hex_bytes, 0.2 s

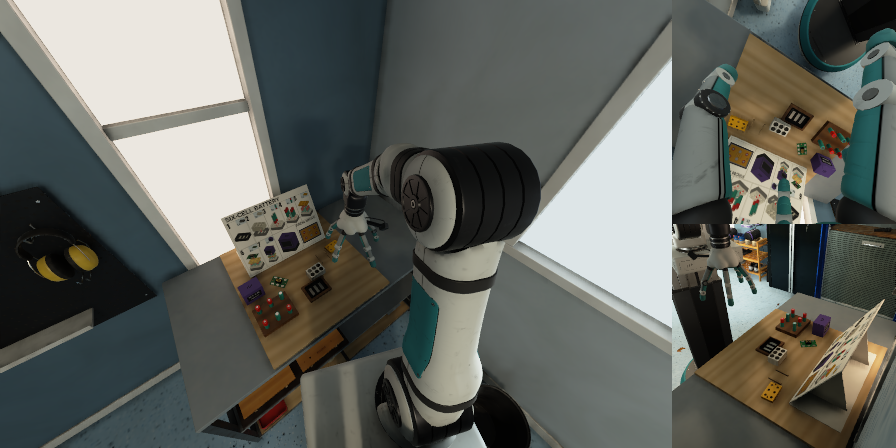R 56 611 526, 0 100 0, -97 0 -23, 158, tips 0 -90 147, 113 -37 129, 53 73 147, -53 73 147, -113 -37 129. Base. Camera 1739, 0 70 71, 100 0 0

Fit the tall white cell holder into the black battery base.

7CB83B8817FF80788E07C8008498008008008007CC7B88008347B8800800800800800800800
